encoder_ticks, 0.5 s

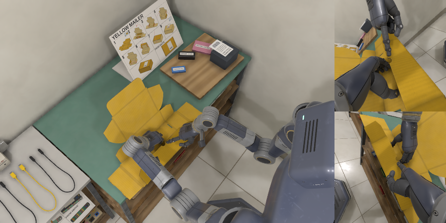R joints 12 15 -29 100 12 -91 -10, 431 -95 828, -21 -12 -97, 84 49 -24, 0, tips 39 83 86, 26 148 92, 5 40 64, -10 38 59, -21 38 54. L joints -10 43 2 49 35 -83 -87, 559 19 797, 9 -1 -100, 3 100 0, 70, tips 14 -5 124, 20 -90 125, 4 -89 125, -13 -90 122, -27 -91 108. Torso joints 590. Base. Camera 148 424 2039, 33 -41 -85, -78 -63 0
2182,2222,1718,3190,2190,1013,1937,0,39,83,86,26,148,92,5,40,64,-10,38,59,-21,38,54,1932,2532,2075,2603,2447,1104,1060,70,14,-5,124,20,-90,125,4,-89,125,-13,-90,122,-27,-91,108,590,0,0,2048

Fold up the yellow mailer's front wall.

2173,2233,1714,3152,2178,997,1958,0,39,83,86,19,135,105,5,40,64,-10,38,59,-21,38,55,1933,2531,2074,2579,2445,1113,1049,68,15,-6,125,21,-88,125,4,-89,125,-13,-91,122,-27,-92,109,588,0,0,2048
